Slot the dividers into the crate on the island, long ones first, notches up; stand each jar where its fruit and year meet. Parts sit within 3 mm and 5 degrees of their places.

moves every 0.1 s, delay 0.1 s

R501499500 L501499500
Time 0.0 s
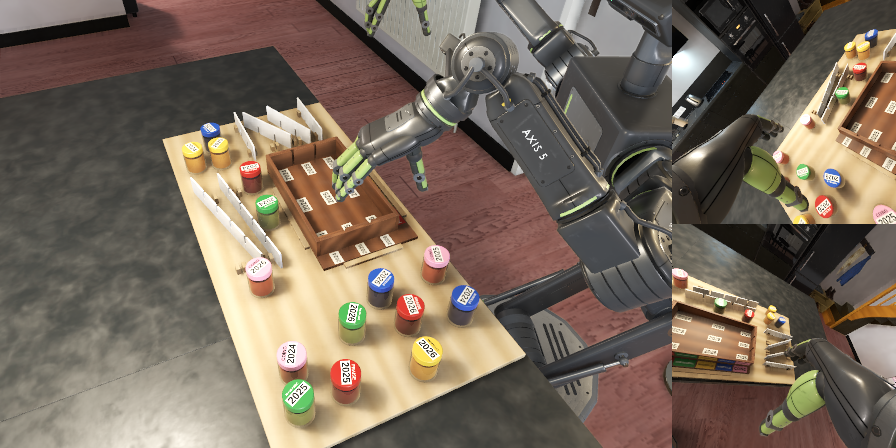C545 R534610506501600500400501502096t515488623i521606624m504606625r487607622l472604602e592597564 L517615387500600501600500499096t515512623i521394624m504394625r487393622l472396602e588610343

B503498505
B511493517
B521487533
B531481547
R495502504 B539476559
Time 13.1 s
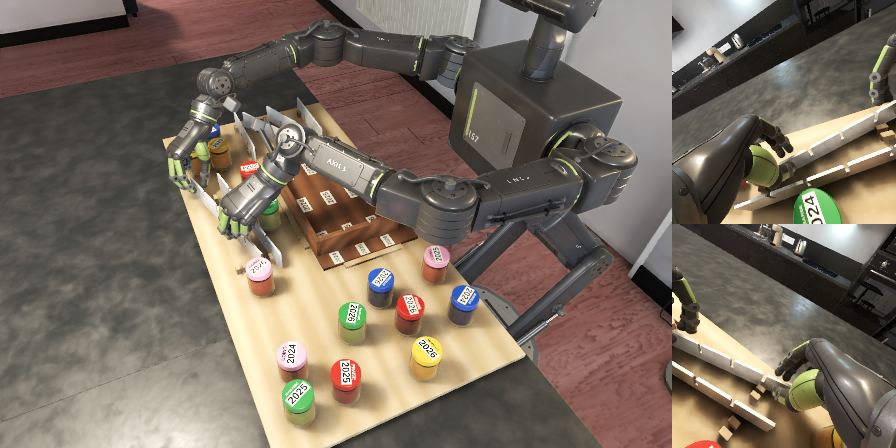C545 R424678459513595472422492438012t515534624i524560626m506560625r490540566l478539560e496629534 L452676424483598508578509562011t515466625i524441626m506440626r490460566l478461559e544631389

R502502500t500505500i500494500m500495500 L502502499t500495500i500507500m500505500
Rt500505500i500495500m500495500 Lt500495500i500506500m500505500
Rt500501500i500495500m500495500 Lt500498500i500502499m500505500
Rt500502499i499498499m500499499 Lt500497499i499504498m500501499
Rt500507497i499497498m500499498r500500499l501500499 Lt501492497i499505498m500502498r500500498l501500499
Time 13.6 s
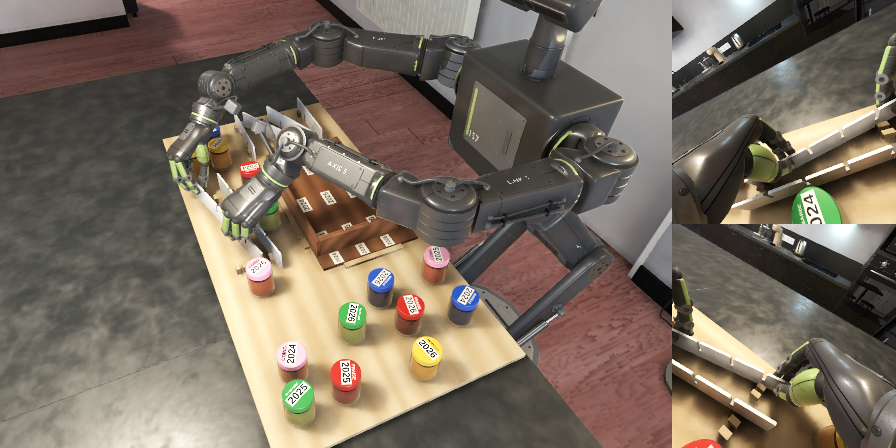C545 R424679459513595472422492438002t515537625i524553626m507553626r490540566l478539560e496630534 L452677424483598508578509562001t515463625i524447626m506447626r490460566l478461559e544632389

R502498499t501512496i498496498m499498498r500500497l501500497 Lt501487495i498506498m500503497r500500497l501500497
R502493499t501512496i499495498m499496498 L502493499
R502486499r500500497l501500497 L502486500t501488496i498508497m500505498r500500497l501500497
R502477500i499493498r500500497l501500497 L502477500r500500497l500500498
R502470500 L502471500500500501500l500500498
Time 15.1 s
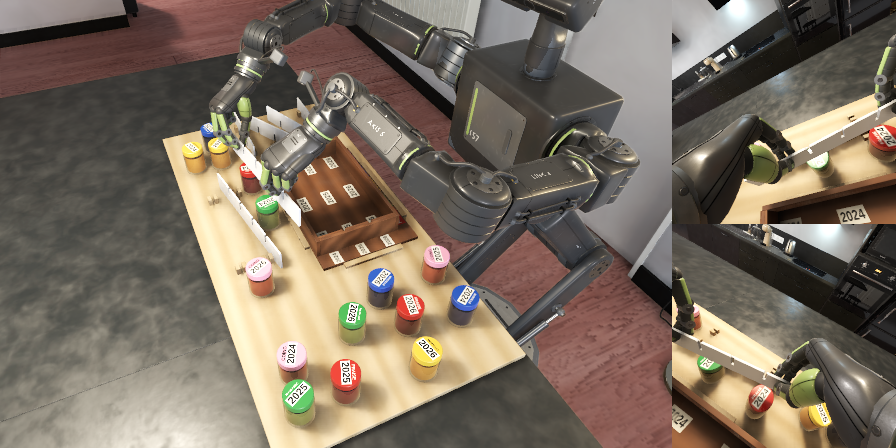C545 R453657472511595472416494446000t515539624i524554625m506554625r490541557l478541551e510615562 L477655433483598511584509553000t515461624i524447626m506447625r490458557l478459551e551619378

R546499519501504499500 L539500515500505499500
R545499519501504498500 L538499515500504499500
R545500519501504498500 L539499515501504499500e504496496
R545499519501505499500 L539499514501505499500e504495497
R545499518501505499500 L537499514500505499500e503495497
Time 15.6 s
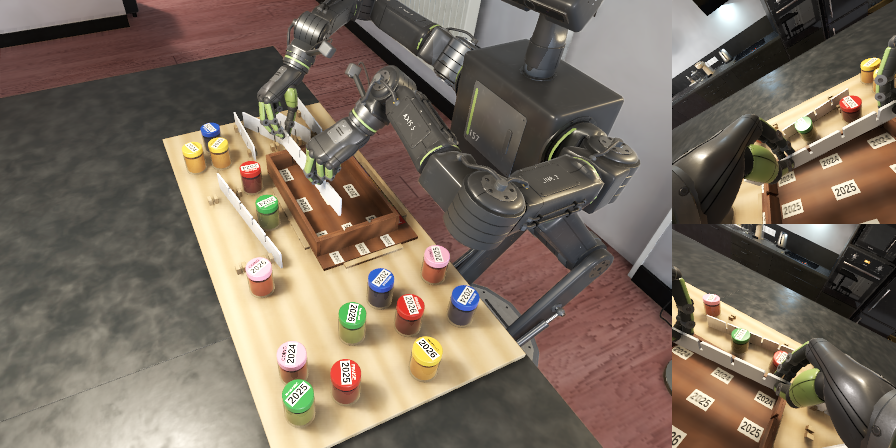C545 R476657482510595472411496454000t515539624i524554625m506554625r490542556l478542551e522620578 L498655442485598513588508546000t515461624i524447626m506447625r490458556l478458550e554618375

R542501518501504499500 L536500514500505499500
R532507514501503499500 L528507511
R522513509 L519514507500502499500
R511513504 L509514502
R504510501501500499500 L503510500500501500500
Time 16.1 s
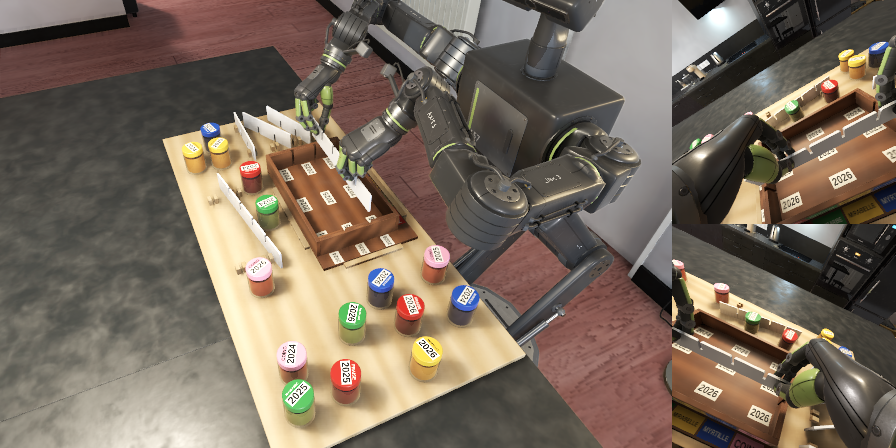C545 R491661488509596472409497458000t516539624i524554625m506554625r490542556l478542551e530626585 L510659447487598513591507542000t515461624i524447626m506447625r490458556l478458550e553619375

R501505499 L501505499
hold
Rt500510497m500497499r500501500
hold
R501499500
R501501499499500499500 L501499499499500499500
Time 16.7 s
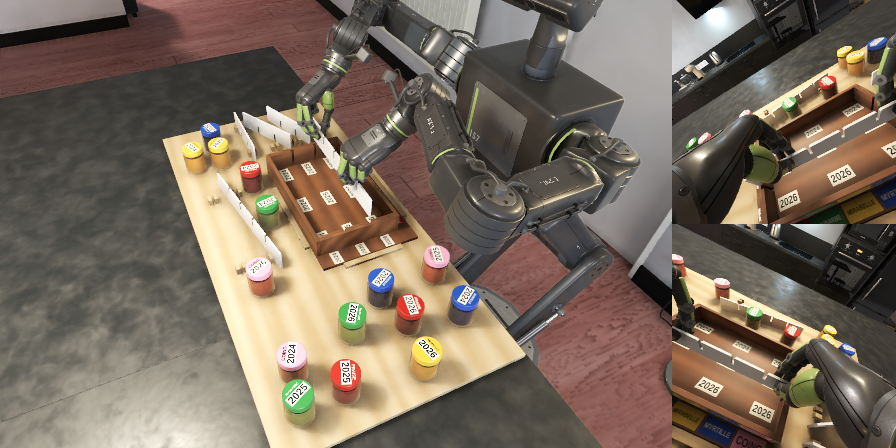C545 R491663488510596473409498458000t515539624i524554625m506554625r490543556l478542551e529627585 L510661447487598513591507541000t515461624i524447626m506447625r490458556l478458550e553620375

R501503498 L502500498
R501504498499499498500 L502500498499499499500
R501504498499499498500 L502501498498499498500
R501504498 L502502498
R501504499499500500500 L502504499
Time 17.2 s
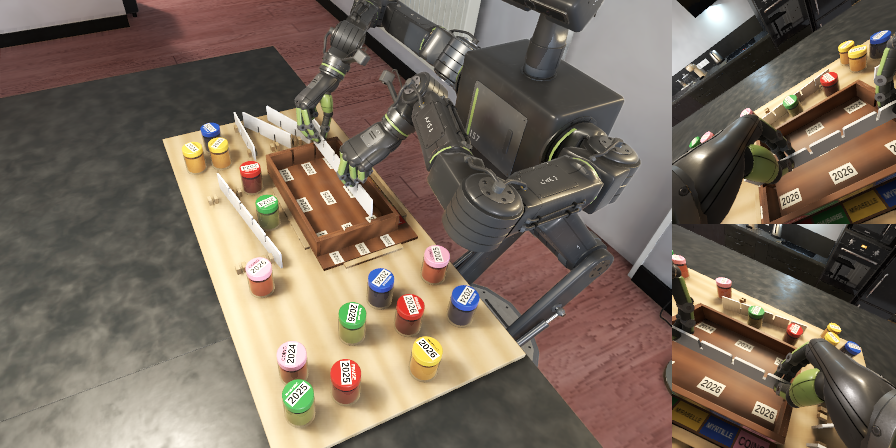C545 R491665487513595471409499458000t515539624i524554625m506554625r490543556l478542551e529627585 L510662446489599510591505542000t515461624i524447626m506447625r490458556l478458550e553620376

R501503501 L501504500
L501502501501500501500
R501501501501500501500 L501503500
R502502499502500501500 L502505498502500501500
R502503498502500501500 L502506498
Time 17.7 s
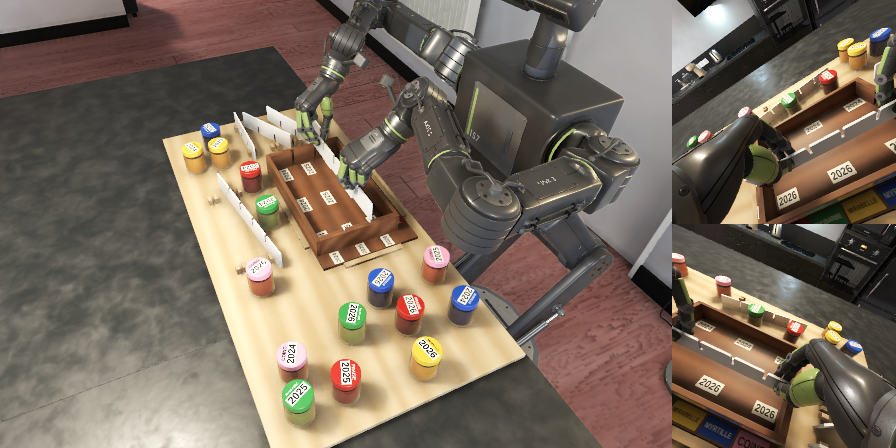C545 R491667488512595471409499458000t515539624i524554625m506554625r490543556l478542551e529628585 L510664446488599512591506542000t515461624i524447626m506447625r490458556l478458550e553622375

R501504498502500501500 L502507498502500501500
R502507499 L502509499
R502510500 L502511499t501487496m500503499r500499500
R502512500 L501512499
R501512499 L501512499
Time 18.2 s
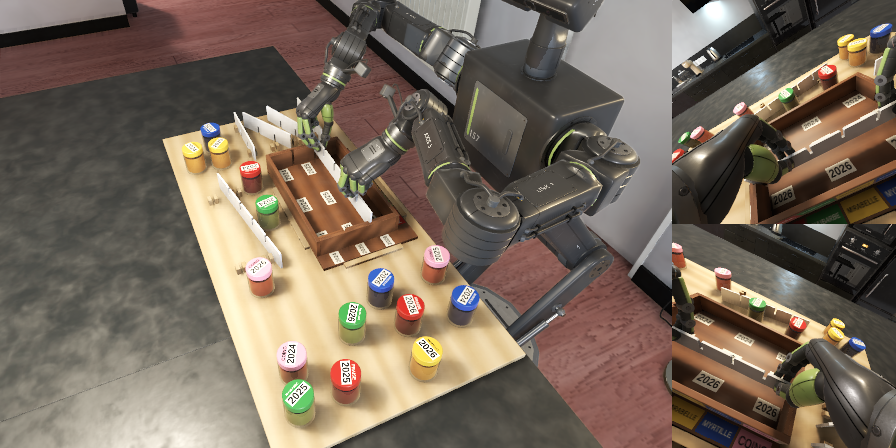C545 R492671488512596473409499458000t515539624i524554625m506554625r490543556l478542551e529628585 L511669446488598514591505542000t515461624i524447626m506446625r490457556l478458550e553625374

R501511499 L501511499
R501509499 L502509499
R501506500t499510496 L501506499
R502503500 L501503500
R501501500 L501501500e500496500
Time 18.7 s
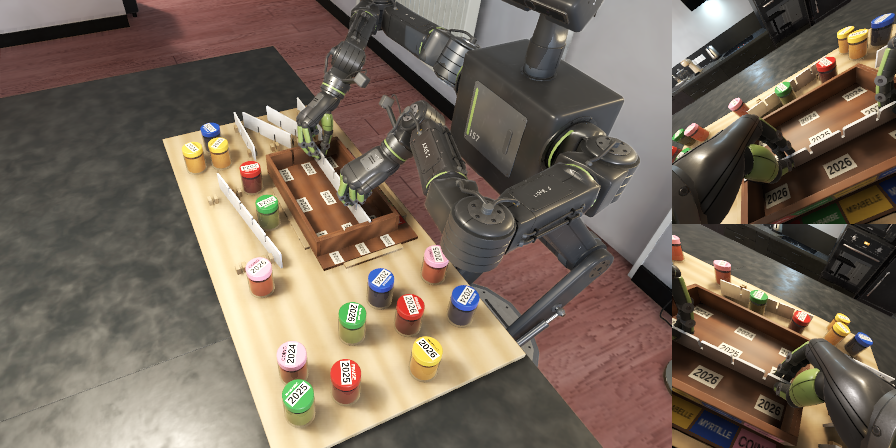C545 R492677487512596473409499458000t515539624i524554625m506554625r490543556l478542551e529629585 L510675446488598514591505542000t515461625i524447626m506446625r490457556l478458550e552629374

Le500497500
L502499499
hold
Rt500508497i499495498m500498499 Lt500491497i498506498m500503499
Rt500503499i500498499m500499499 Lt500497499i499502499m500501499
R502498500t500499500i500501500m500501500 L501498499t500501500i500499500m500499500
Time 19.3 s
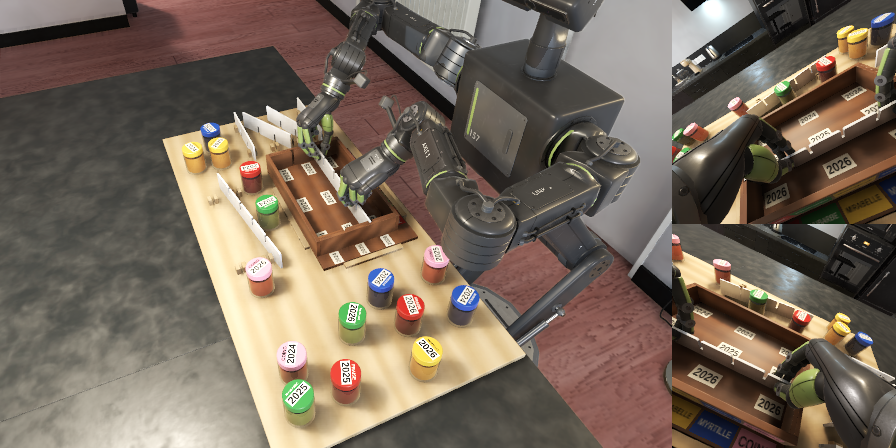C545 R491677488512596473409499458000t515539624i524554625m506554625r490543556l478542551e529629585 L510675446488598514591505542000t515461625i524446626m506446626r490457556l478458550e553628374

Rt500497500i500503500m500503500 Lt500503500i500497500m500497500
R501496499t500495500i500505500m500505500 L501497499t500505500i500495500m500495500
R501491499 L502491500t500506500i500492500m500494500r500502503l500502504
R502484499t500498500i500504500m500504500r500499502l500499502 L502484500t500504500i500495500r500502506l500501503
R502475500t500499500r500497504l500499503 L501475500t500501500m500498500r500501505l501502506
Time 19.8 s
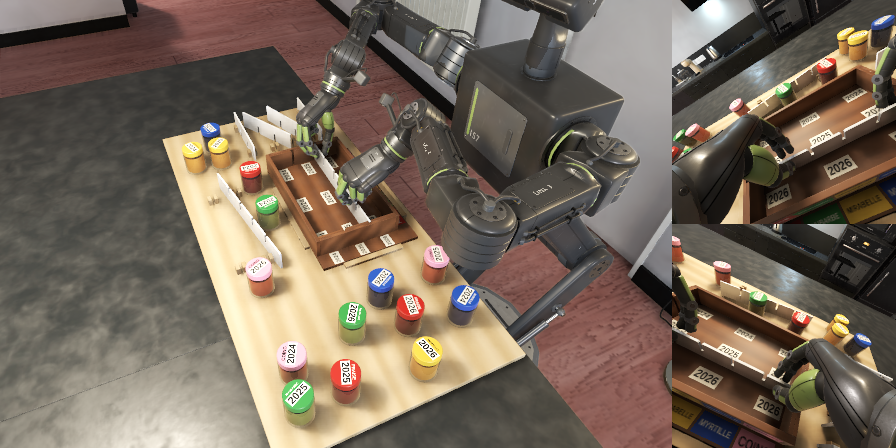C545 R492674488512596473409499458011t515534624i524559625m506559625r490543556l478542551e529629585 L510672446488598514591506542013t515468625i524439626m506439626r490459559l478459553e553626374

R500468499r500498506l501498506e500489499 L499468498r500500503l501501502
R492466495500499501500r500499504l500499504 L487469493500499500500r500500502l501502503
R481471490500498501500 L473477486500498500500r500500502l501501503
R466484485499497501500r500500502l500500502 L460489481500496501500e502496498
R455496480499497501500 L453499477499496501500r500500502l500500502e499501501
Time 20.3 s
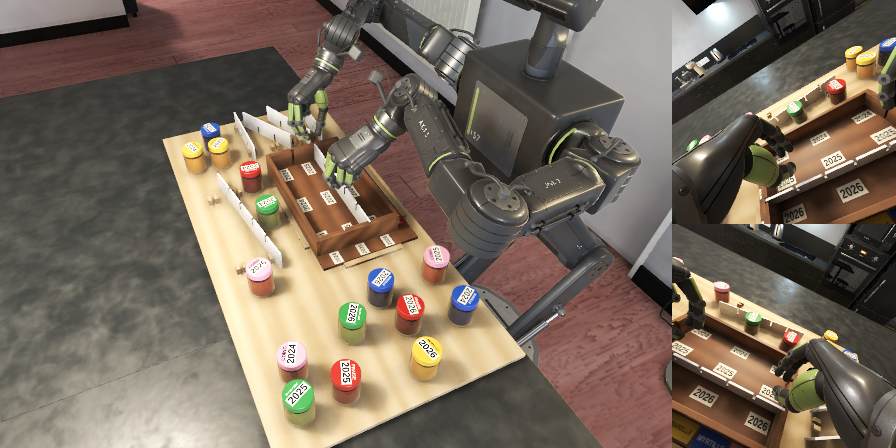C545 R486660485511596473410498456012t515533624i524561625m506561625r490541562l478540556e526623582 L502659442487598513590506544013t515467625i524439626m506439625r490459563l479461558e554621373

R451502479499497501500r500500502 L451503477499496501500r500500502e496505504
R451503478499496502500r500500502l500500501 L451503477500495502500e494506507
R451503479499496503500r500500502l500500501 L454503478500495502500r500501501e493505509
R451503479499497503500 L457503479499496502500r500501501l500500501
R454502480499497502500r500500501 L464502483499497501500
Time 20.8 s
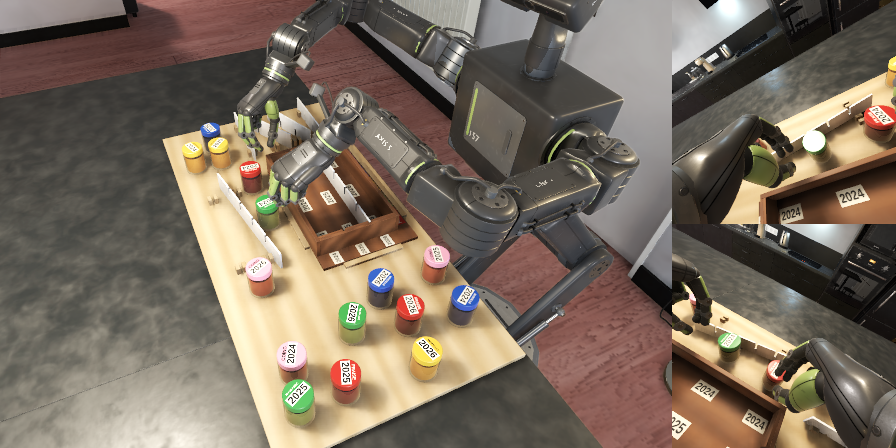C545 R456662473511596473414495450013t515533624i524561625m506561625r490540565l478540558e511616564 L473661429485598511585507552013t515467625i524439626m506439625r490460566l479461559e551623377

R457502481499497502500l501499501e479502467 L471502487500497501500
R464502484499498502500e483502470 L481501491
R472501487499498502500e487504476 L490500494
R482500492e491505483 L497499497
R490500495e494503488
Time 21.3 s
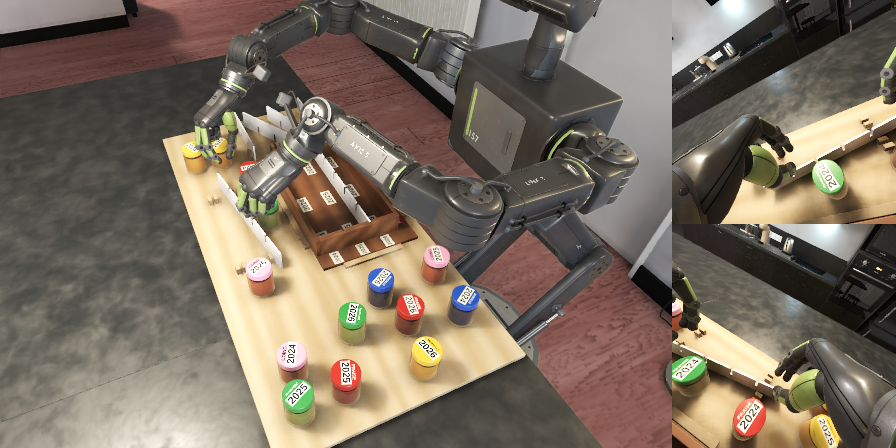C545 R438663466510595472416493446013t515533624i524561625m506561625r490540566l479539559e503617550 L463662425484598511584508554013t515467625i524439626m506439625r490460566l478461560e549624380

R496500498
hold
hold
hold
R502503500 L501503499499499500500
R501508500 L501508499
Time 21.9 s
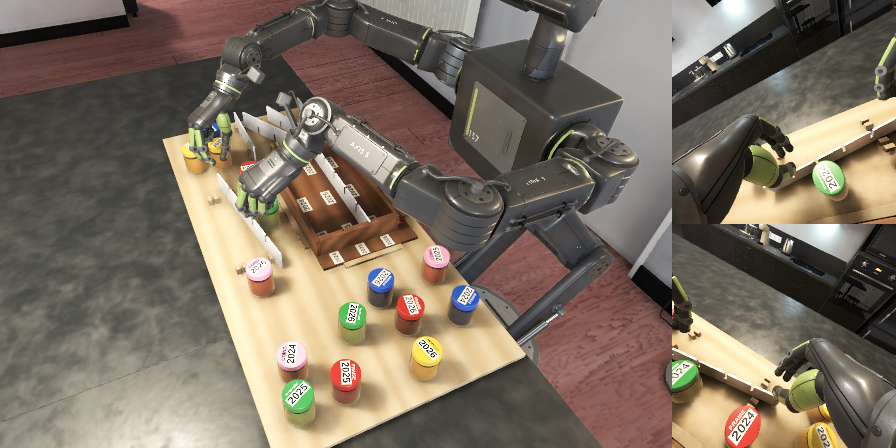C545 R436663465510595472416493446013t515533624i524561625m506561625r490540566l479539559e502618549 L463662425484598511584508554013t515467625i524439626m506439625r490460566l479461560e549624380

R501516501 L501517499
R501522500 L501523499
R502526499500499500500 L501526499
R502525499 L502524499
R501519500 L502519499e500507500
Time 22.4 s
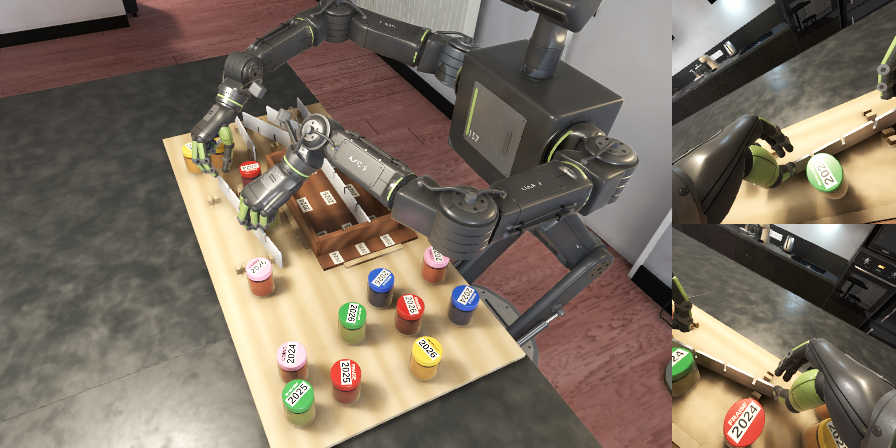C545 R436673465510595472417493445013t515533624i524561625m506561625r490540566l479539559e501622550 L463671425484598510583508555013t515467625i524439626m506439625r490460566l479461560e548630380

R501511500t500504500i500495500m500496500e499503498 L501511500500500501500t500494500i500507500m500505500e500504500
R502504500 L502504500
R502499499i500495500m500496500 Lt500494500i500508499m500506500
Rt500503500i500495500m500496500 L502502499t500494500i500506499m500506500
Rt500503500i500495500m500496500 L501500499t500499500i500502500m500506500
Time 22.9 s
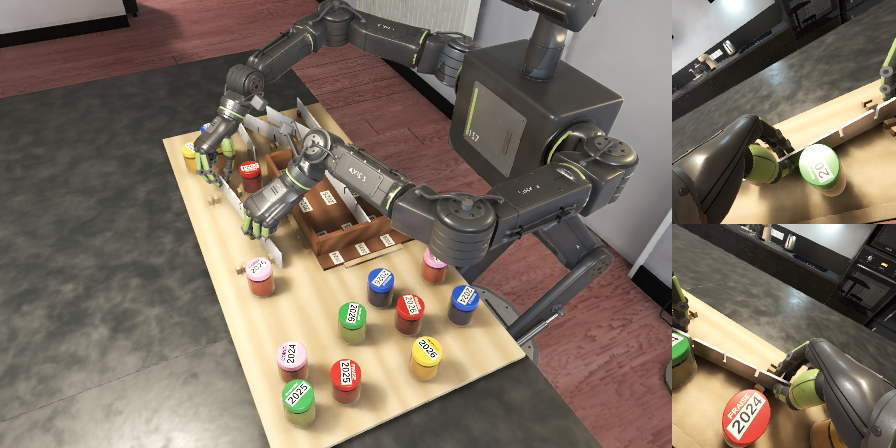C545 R436679466510595472417493445005t515537624i524556625m506557625r490540566l479539559e501624549 L463678425483598510583509555003t515462625i524445626m506444626r490460566l479461560e548632380

Rt500502500i499495500m500496500 Lt500495498i499503499m500501499l500499499
Rt499500500i499498499m500498500 Lt501490496i498505498m500502498r500500498l501499498
Rt500505498i499497498m500499499 Lt501485494i498506497m499503496r500500497l501500497
Rt501510497i499496498m500498498r500500497l500500498 Lt501487495m499504497l501500497
R501496499t501513496i498494498m500497498 L501495500i498508498m499505498r500500497
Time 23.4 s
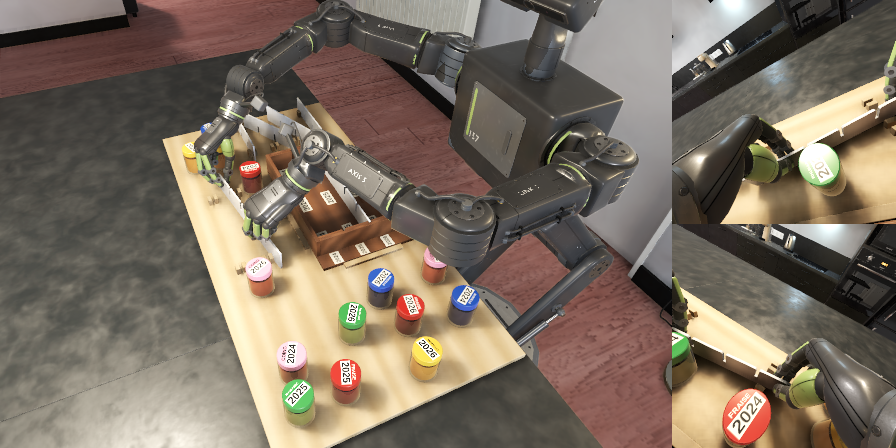C545 R436679466510595472417493445001t515537624i524553625m506553625r490540566l479539559e501624549 L463678425483598510583509555000t515461624i524446626m506446625r490460564l479461557e548632380

R502490499t501511496l501500497 L502490500t501488496r500500497l501500498
R502480499499500501500i498493497m499496498r500500497l501501497 L502481499i498508497r500500497l500500498
R502472500 L502473499
R502466500r500500497l500500498 L502466500r500500497l500500498
R502462500r500500497l500500498 L502462500
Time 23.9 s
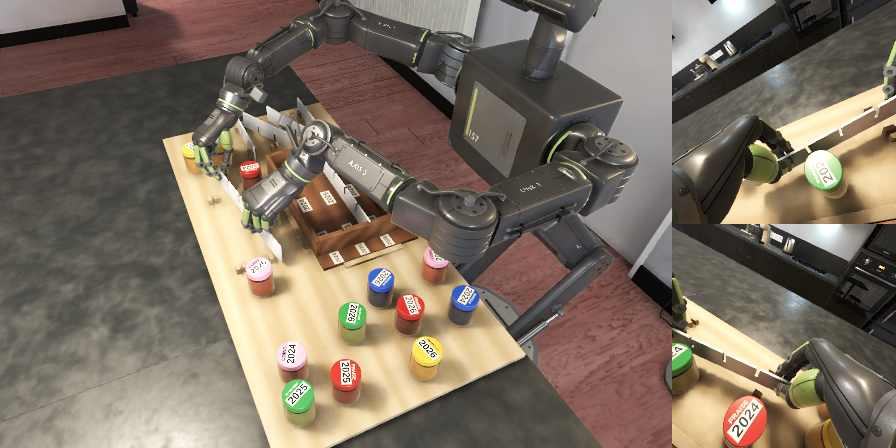C545 R436672465510595471417492445000t515539624i524553625m506553624r490540561l479540555e501622550 L463671425483598510583509555000t515461624i524447626m506446625r491460560l479461555e549629380

R510464504500501500500e506483505 L508465502500501500500r500499497l500499498e502480501
R524473510500503500500r500501497l500501498 L520474508500503500500
R536484517500504500500 L530484513500504500500
R544493521501504500500 L536493516500504500500r499499499l500499499
R546498522501504500500i499494498r499501499l500501499 L538498517500505500500
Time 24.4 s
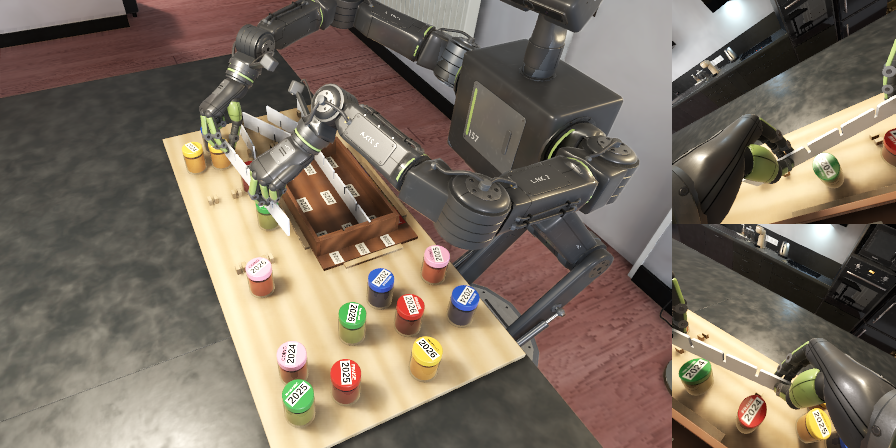C545 R447657471508595470414491449000t515539624i524553625m506553624r491541557l479540552e509615562 L472656429483598510585509551000t515461624i524447626m506446625r491459557l479460552e552621377

R546499521500505500500 L539500517500505500500e507496491
R546500521500505500500 L538500517500505499500r500498499l500499499
R546500521500505500500r500501499l500501499e525509529 L538499517500505499500
R540503518500504499500 L533503515501505499500
R530511513500502499500 L525510511
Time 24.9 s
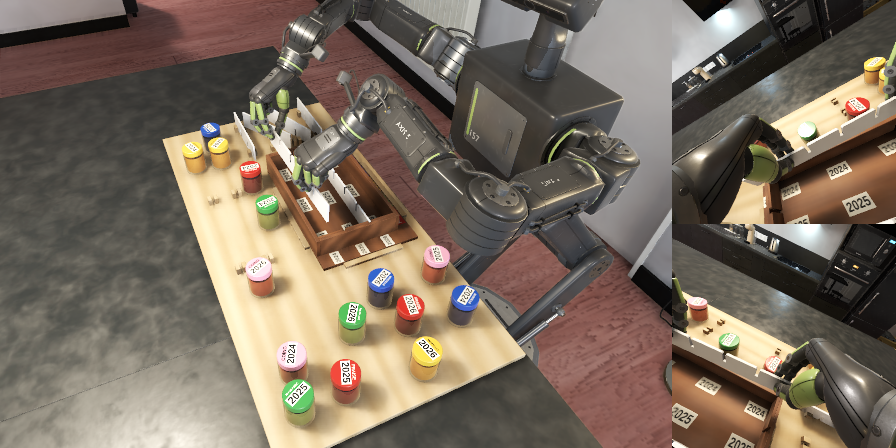C545 R468657481505595470410490457000t515539624i524553626m506553624r490542557l478542551e520618576 L490656437484598511589509544000t515461624i524447626m506446625r490457556l478458551e554619374

R518515507501501499500 L515515506500502500500
R508513502 L506513502
R502507500 L501507499
R501503499 L501503499
hold
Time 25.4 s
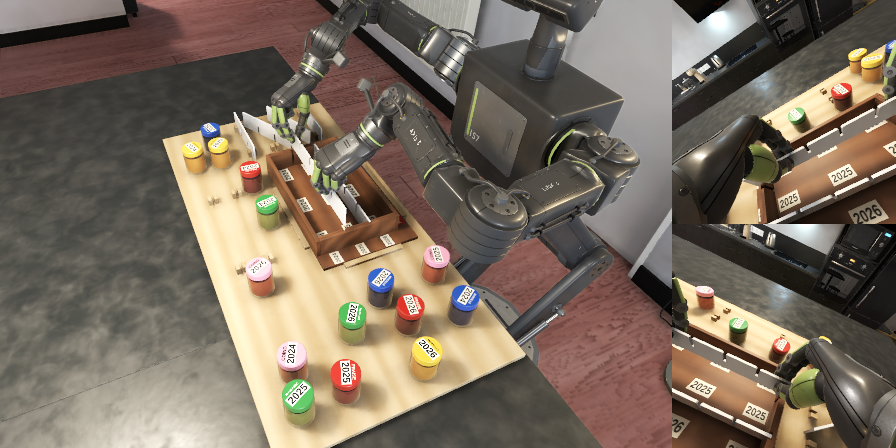C545 R477663485505595470409492459000t515539624i524553626m506553624r490542556l478542551e524623581 L497662440485598512591509541000t515461624i524447626m506446625r490457556l478458551e554623372

hold
R502498500
R501499499 L501499500500500499500
R501501499499500499500 L501499499500500498500
R501503499 L501500499499500498500
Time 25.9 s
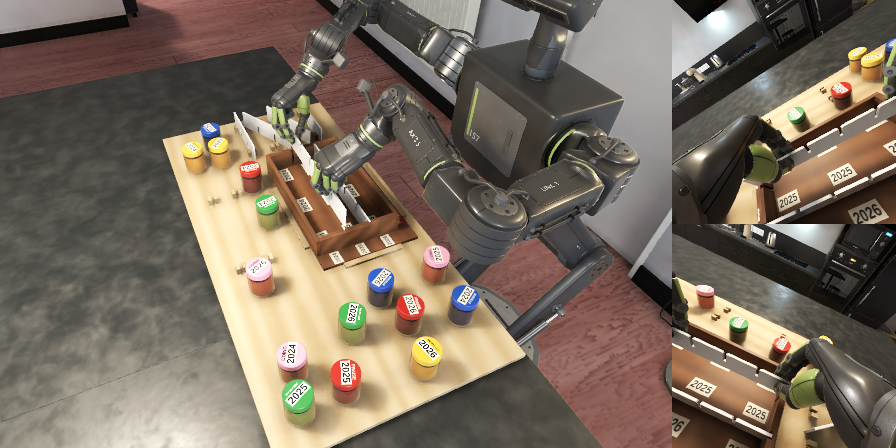C545 R477664485505595470409492459000t515539624i524553626m506553624r490542556l478542551e524623581 L497662441486598512591508541000t515461624i524447626m506446625r490457556l478458551e554623373

R501504499499500498500 L500501499499500498500
R501505499 L500502499
R501505500 L501503500
R502504500 L502504500
R501501501t500510497i498493498 L501503501
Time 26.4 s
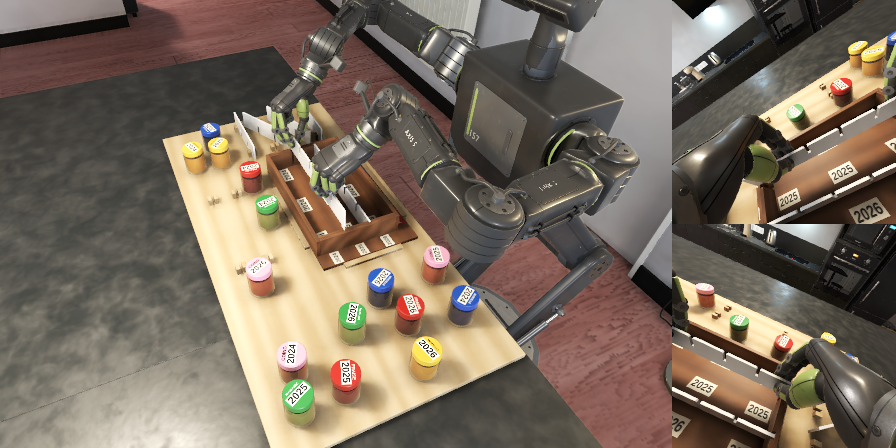C545 R477666485507595469409494459000t515539624i524553626m506553624r490542556l478542551e524624581 L497664440489599511591506541000t515461624i524447626m506446625r490457556l478458551e554623373

R501500501 L501502501
R501501500501500501500 L501503500501501501500
R502502498502500501500 L502506499502501501500
R502504498502500501500 L502507498502500501500e502502497
R502506498 L502508498
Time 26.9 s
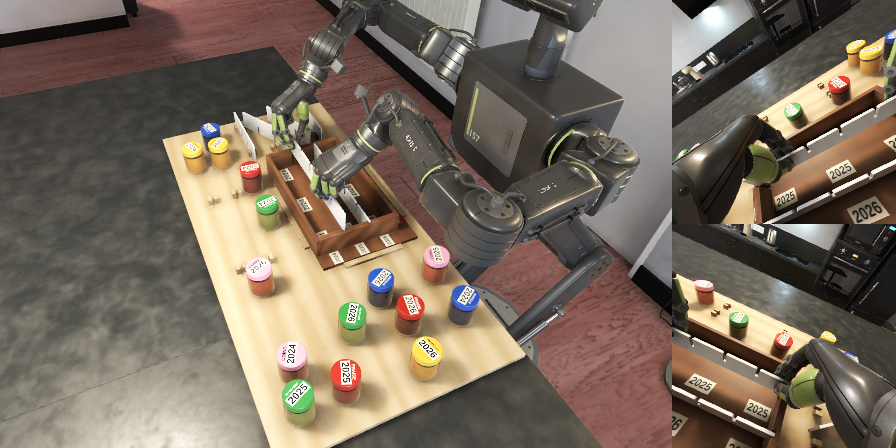C545 R477668485507595470409493459000t515538624i524553626m506553624r490542556l478542551e524624581 L497666441488599512591506540000t515461624i524447626m506446625r490457556l478458551e554625373

R502509499501500500500 L502509499
R502512499 L502512499
R501513499 L501512499
R502512499 L501512499
R502509500 L501510500
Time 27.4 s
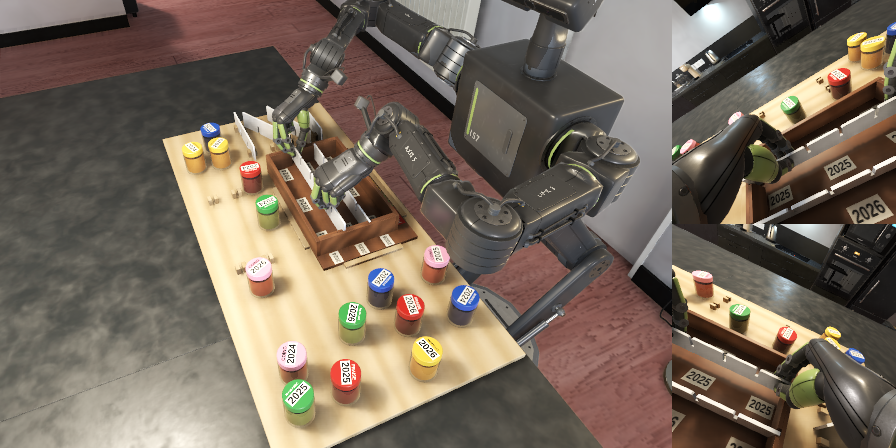C545 R477674485507596471409494459000t515538624i524553626m506553624r490542556l478542551e523625580 L497673440487598513591506541000t515461624i524447626m506446625r490457556l478458551e554629372

R501507500 L501507500
R501505500t500509497i499494498m500498500 L502505500
R501503500t501510496m500497499 L501503500
Rt501511496i498493497
hold
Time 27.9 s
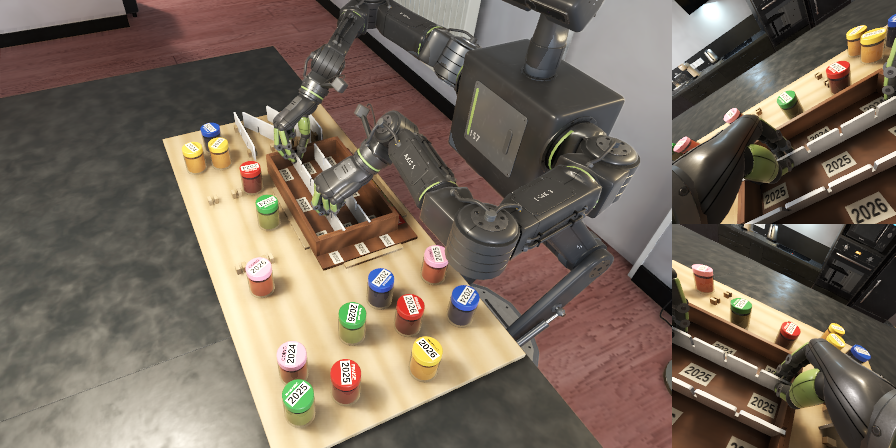C545 R477677484506596471409493459000t514538624i524553626m506553625r490542556l478542551e523626580 L497676440487598513591507541000t515461624i524447626m506446625r490457556l478458551e554630372

R500500500t502511497
hold
Rt501506499i499497499m500499500 Lt501494498i499504499m500502499
Rt500500499i501500500m500501500 Lt500501500i500501500m500501500
R501499500t500498500i500502500m500502500 L501499499t500502500i500498500m500498500
R501498500t500496500i500504500m500504500 Lt500504500i500495500m500496500
R501494500t500495500i500509500m500507500r500499502l500499501 L501495500t500506500i501489501m500493500r500501502l500501501
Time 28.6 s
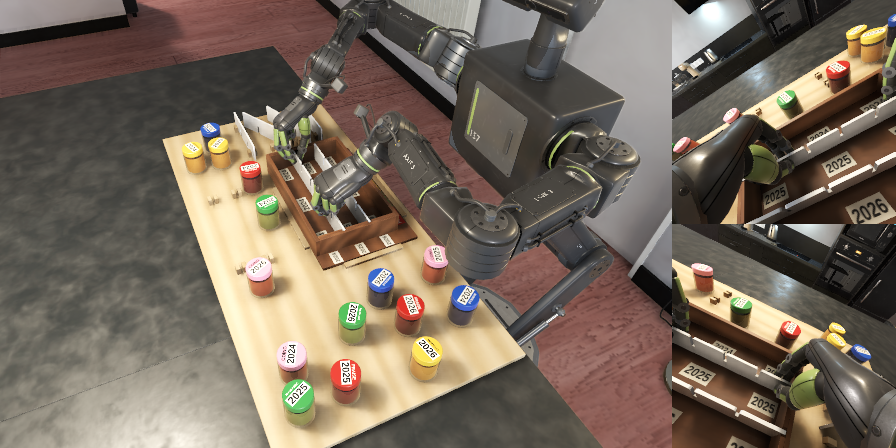C545 R477677484507596471409494459004t514536624i524555626m506555625r490542556l478542551e523626580 L497676440487598513591506540004t515464624i524445626m506445625r490457556l478458551e554630372

R501489500t501495500i500507500m500508501r500497503l501498505 L502488500t500505500i500494500r500503503l501503503
R501480500t501499500i500504500m500507501r500498506l500498503 L502478500t500502500r500502506l500501504
R501471500t501500500r500499504l501498506 L502470499i499501499r500501504l500501503
R501466504500499501500i500499500m499500500r500500503e505491502 L505466495500502500500l501501506e506480496
R500466510502498502500m500498500r500500502l501499504 L511467489500506500500r500499504
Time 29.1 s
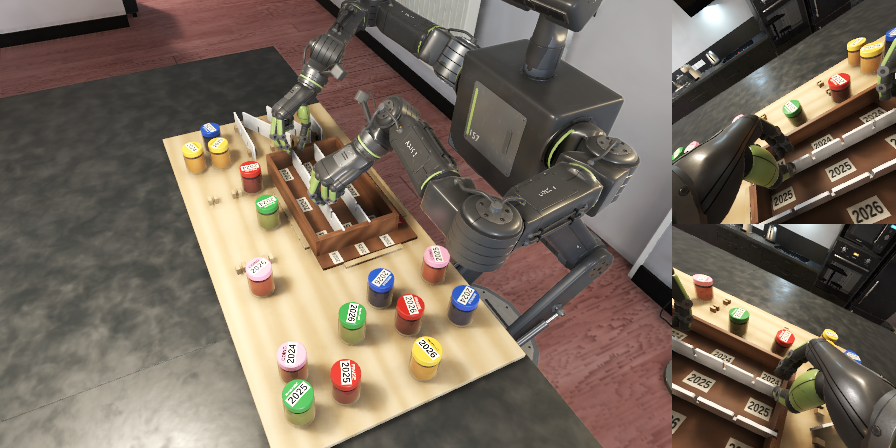C545 R477668485506595471409494459015t515533624i524562626m507563626r490540562l478539556e524625580 L497667440487598513591507540013t515468624i524439626m506439626r490459561l478460555e554626372

R498474523504495503500r500500502 L519475481499511500500t500511500i500489500m501489500
R495489538506491505500r500500502 L526490474497515500500t500523500i500479500m501479500r500500502
R493499548508489506500r500500502l500500501 L530499470497518499500i500479500m500479500r500500502
R492503552509489506500r500500502 L532501469497520499500r500501501
R493503549508489506500 L532501468497519499500
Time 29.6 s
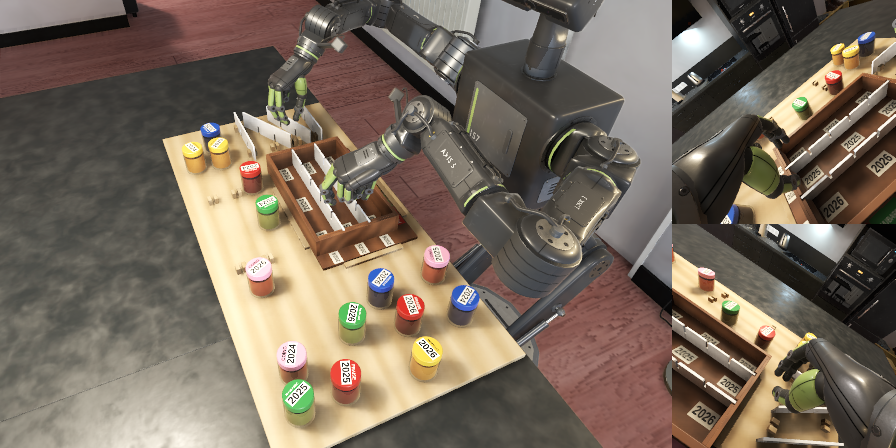C545 R474661503502598481416491446014t515533624i524561626m506561626r490540565l479539559e533629587 L509659428491599512598507516054t515488625i523419626m506419626r490459565l479461559e568623358

R493503546508489506500 L532501468497519500500
R494503540507490505500 L531501468497519499500r500500501e553508475
R496502533506492504500 L531501468497519499500e555505480
R497501524504494503500 L531501468497519499500
R498500515503497502500 L532501468497520499500
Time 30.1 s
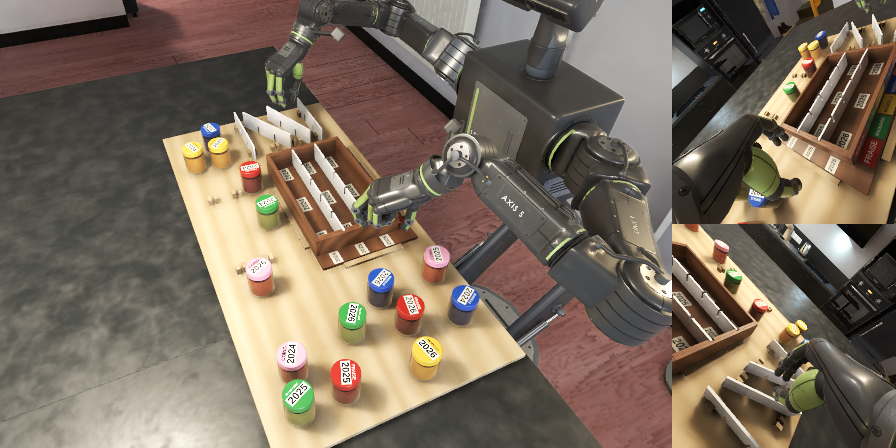C545 R470663526496600492428491431014t515533624i524561626m506561626r490540566l479539560e544639593 L527660410496599509597506477059t515491624i523416626m506416626r490460566l479461559e602629341

R500499507502498502500 L532501468497520499500
R501499502 L531502469497519499500
L531502469497519499500
L532502469497520499500
L531501469497519500500
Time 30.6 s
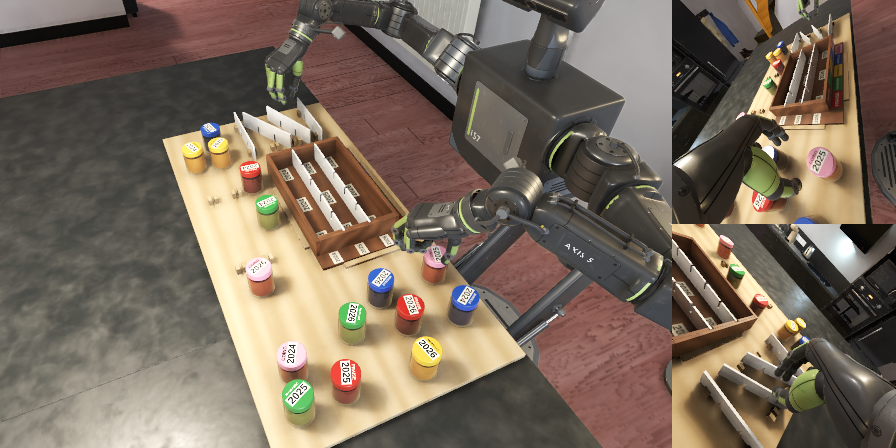C545 R470663528494600494430491429014t515533624i524561626m506561626r490540566l479539560e544639593 L544661393499600505583504444059t515491624i523416626m506416626r490460566l479461559e627633340

R500499500 L529501471497518499500
L525500474497516499500
L521501479498514499500
L515501485498510499500
L510500490499506500500
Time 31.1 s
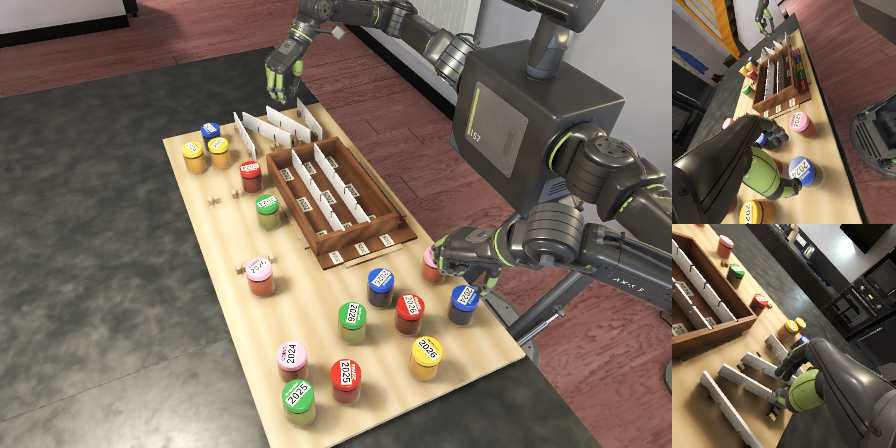C545 R470663528494600494430491429014t515533624i524561626m506561626r490540566l479539560e544639593 L556661380500600501565501424059t515491624i523416626m506416626r490460566l479461559e639634343

L505500495499503500500
L502500498
hold
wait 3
R500500500 L499500500
R499500500
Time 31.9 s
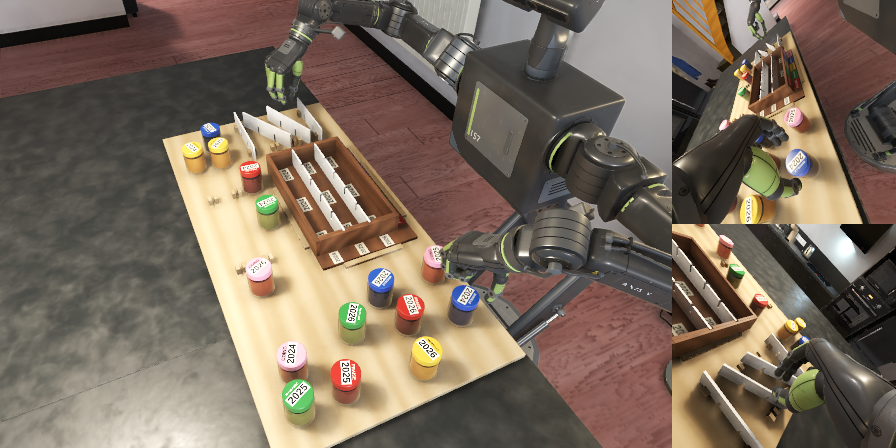C545 R470663528494600494430491429014t515533624i524561626m506561626r490540566l479539560e544639593 L557661379500600500563500423059t515491624i523416626m506416626r490460566l479461559e640634343

L499500500
hold
hold
hold
Lt500502500i499497500m500505498
Lt500509501i497490501m499519489
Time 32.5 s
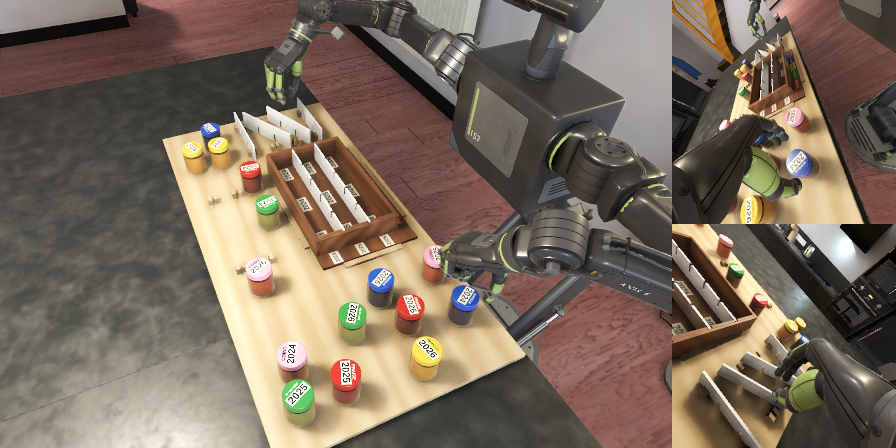C545 R469663528494600494430491429014t515533624i524561626m506561626r490540566l479539560e544639593 L557662379500600500563500423059t515491624i523415626m506417625r490460566l479461559e640634343

Lt500516500i494483499m499537468
Lt501518498i494484498m500534460
Lt501513498i495489498m501519463
hold
Lm501501491
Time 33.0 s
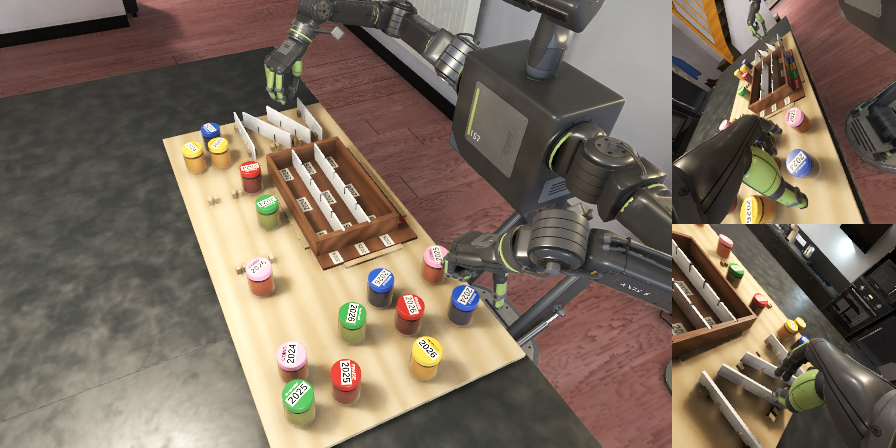C545 R469663528494600494430491429014t515533624i524561626m506561626r490540566l479539560e544639593 L557662379500600500563500423070t515511623i516395624m506456580r490460566l479461559e640634343

Lm500500497
R501500499 Lt499495501i499505501
R501503497500500499500 Lt499489501i499512501m500500499
R502507495500499499500 L501501500t500485501i500511500
R502515496500498499500 Lt500487500i500507499
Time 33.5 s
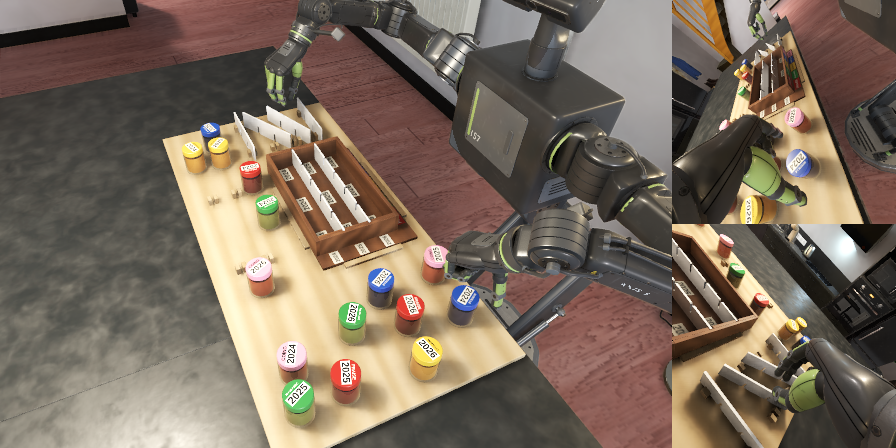C545 R470665527495600494430492429014t515533624i524561626m506561626r490540566l479539560e544639593 L557662379500600500563500423054t515502624i515408626m506457575r490460566l479461559e640634343

R501522498 Lt500489500i500508499
R500526499 L500499500t500495500i500504500m500500499r500500499
R500526499e505507501 Lt500496500i500504500m500499500r499500500
R500520500 Lt500496500i500503500m500500499
R500511500t500504501i500494500m500494500 Lt500492500i500507500m500500498r500500498l500499499
